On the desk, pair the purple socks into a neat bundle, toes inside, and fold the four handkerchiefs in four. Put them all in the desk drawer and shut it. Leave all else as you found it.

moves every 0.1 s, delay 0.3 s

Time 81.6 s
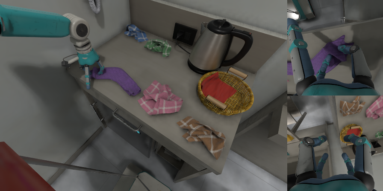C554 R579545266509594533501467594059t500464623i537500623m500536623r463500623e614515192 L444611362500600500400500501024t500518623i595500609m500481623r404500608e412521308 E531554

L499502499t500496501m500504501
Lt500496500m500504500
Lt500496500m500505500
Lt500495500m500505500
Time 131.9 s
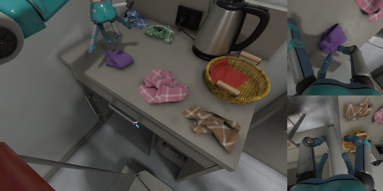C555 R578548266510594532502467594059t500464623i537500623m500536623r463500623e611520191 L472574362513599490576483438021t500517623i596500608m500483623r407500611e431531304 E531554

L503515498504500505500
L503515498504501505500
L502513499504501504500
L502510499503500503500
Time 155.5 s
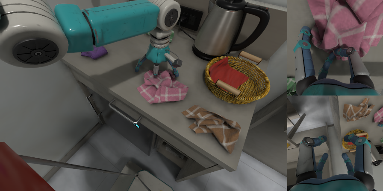C555 R578548266510594533502467594059t500464623i537500623m500536623r463500623e611520191 L513595344500600500482500402000t500507620i578500621m500494619r425500621e455530302 E531554

L500486499
L500484499
L499485499
L499485499
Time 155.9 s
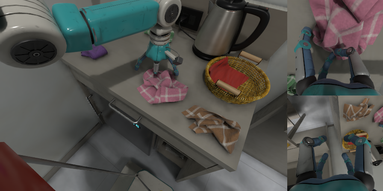C555 R578547266510594532502467594059t500464623i537500623m500536623r463500623e611520191 L512592343500600500482500402000t500507620i576500622m500494619r425500621e453530301 E531554

L500485499
L500485498
L500486499
L500488499
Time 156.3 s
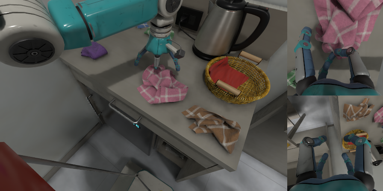C555 R578548266510594532502467594059t500464623i537500623m500536623r463500623e611520191 L512586343500600500482500402000t500507620i576500622m500494619r425500621e452530302 E531554

L500490499
L500493499
hold
hold
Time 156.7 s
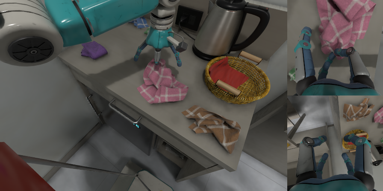C555 R578548266510594532502467594059t500464623i537500623m500536623r463500623e611520191 L512580343500600500482500402000t500507620i576500622m500494620r425500621e452530303 E531554

hold
L499494498501501500500
L499488497502502499500
L498482496503502499500
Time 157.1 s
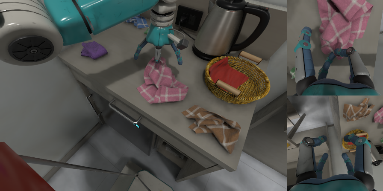C555 R578548266510594532502467594059t500464623i537500623m500536623r463500623e611520191 L512578343500600500482500402000t500507620i576500622m500494620r425500621e452530303 E531554

L498478494504502499500
L498475493504503499500
L498473493504503499500
L498472493505503499500
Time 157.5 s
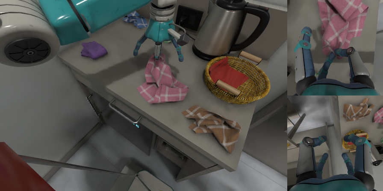C555 R578548266510594532502467594059t500464623i537500623m500536623r463500623e611520191 L512573342501600503480504402000t500507620i576500622m500494620r425500621e450530303 E531554

L498471493505503499500
L498471494505503499500
L498472494506503498500
L498472494507502498500
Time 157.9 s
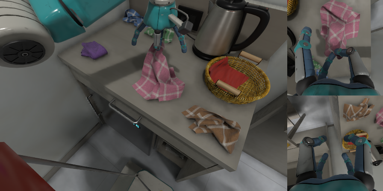C555 R578548266510594532502467594059t500464623i537500623m500536623r463500623e611520191 L511563339503599510476510403000t500507620i576500622m500494620r425500621e447531303 E531554

L498472494507502498500e493493511
L499471494507502498500e487485522
L498472494507502498500e486480526
L498472493507503498500e487479526
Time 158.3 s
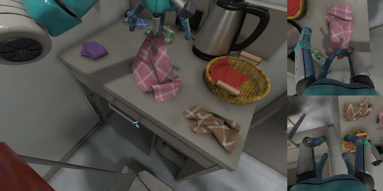C555 R578548266510594532502467594059t500464623i537500623m500536623r463500623e611520191 L511549336507598520472521406000t500507620i576500622m500494619r425500621e446530304 E531554

L498472493508503497500e489477524
L498474494507502498500e492478521
L498477495506502498500e495479518
L499481497505501498500e496482515
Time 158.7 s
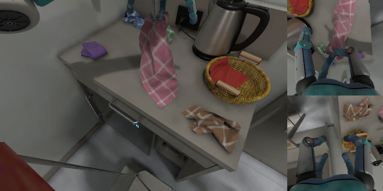C555 R578548266510594532502467594059t500464623i537500623m500536623r463500623e611520191 L510538334510595530470531410000t500507620i576500622m500494619r425500621e441522314 E531554

L499486498503501499500e498487510
L499492498e499493505
hold
hold
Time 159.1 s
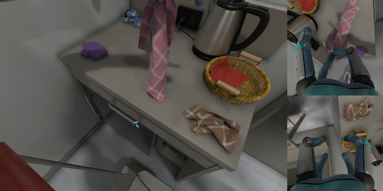C555 R578548266510594532502467594059t500464623i537500623m500536623r463500623e611520191 L509528333514591539469541415000t500507620i576500622m500494619r425500621e438513322 E531554

hold
hold
L501498499 B500500501
R499499501 L502498499501501500500 B500500504
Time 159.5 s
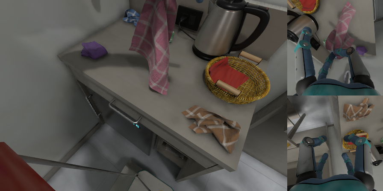C555 R578548266510594533502467594059t500464623i537500623m500536623r463500623e611520191 L509527333515591539468542415000t500507620i576500622m500494619r425500621e438511324 E531554

R498499502500499500500 L503499499 B500500509
R497499504500498500500 L503499499 B500500514
R495498505500498500500 L504498498500501500500 B500500518
R495498505500498500500 L506498497500502500500 B500501520
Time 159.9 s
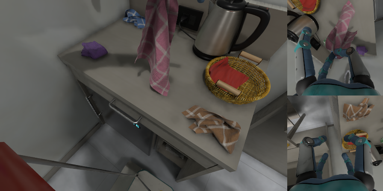C555 R578548266510594532502467594059t500464623i537500623m500536623r463500623e611520191 L510527333515590540468543416000t500507620i576500622m500494619r425500621e438511324 E531554

R496499504 L508499498500503499500 B500502521
R497499503 L511499498500503499500 B500503521
L513498497500503500500 B500503522
R498499501 L514498496500504500500 B500504522
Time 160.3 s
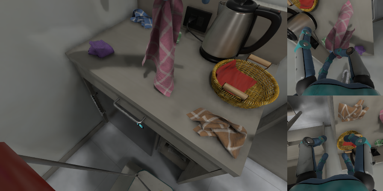C556 R574547268509594533499467595059t500464623i537500623m500536623r463500623e608519192 L511526331516591539466542416000t500507620i576500622m500494619r425500621e439510324 E531554

R498499500 L513499496500504500500 B500505520
R498498500 L512499497500504500500 B500506518
R499498498 L512498496500504500500 B500507517
L510498496500503500500 B500507514
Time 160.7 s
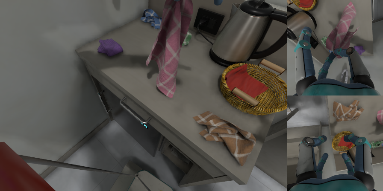C554 R575545272508594533497467595059t500464623i537500623m500536623r463500623e611517197 L517524332518591539463542418000t500507620i576500622m500494619r425500621e444507324 E531554

R499499497500501500500 L508498496501503500500 B500508510
R500499496 L507499497 B501509507
R501498495500501500500 L505499498500502500500
R502498495500502500500 L504499498
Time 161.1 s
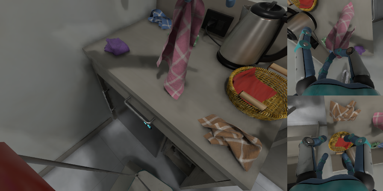C554 R575545271508594533498467595059t500464623i537500623m500536623r463500623e611517197 L523524331520591537458542420000t500507620i576500622m500494619r425500621e448506324 E531554

R501499496 L504498498500501499500
R501499497 L503498499
hold
R500499499 L500499499
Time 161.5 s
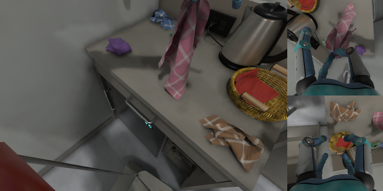C554 R576544269509594532501467595059t500464623i537500623m500536623r463500623e611517196 L526524330521591537455542421000t500507620i576500622m500494619r425500621e450506324 E531554

hold
hold
hold
B500500500
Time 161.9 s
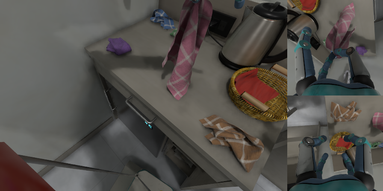C554 R576545268509594532501468595059t500464623i537500623m500536623r463500623e611517195 L526524330521590537455543421000t500507620i576500622m500494619r425500621e451506324 E531554

E495496
E475482
E449464
E430452
